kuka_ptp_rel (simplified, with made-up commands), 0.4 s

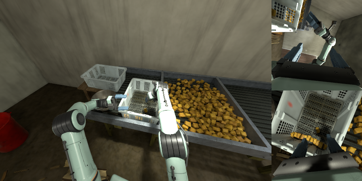R joints -47 55 -47 49 28 63 154, 569 83 254, 35 26 -90, 59 -81 0, 66. L joints 29 25 -3 93 73 98 150, 426 236 313, 28 -96 10, 14 15 98, 94. Torso joints 335. Camera 35 27 809, 71 24 -66, 33 -95 0

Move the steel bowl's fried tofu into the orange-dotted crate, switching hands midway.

END
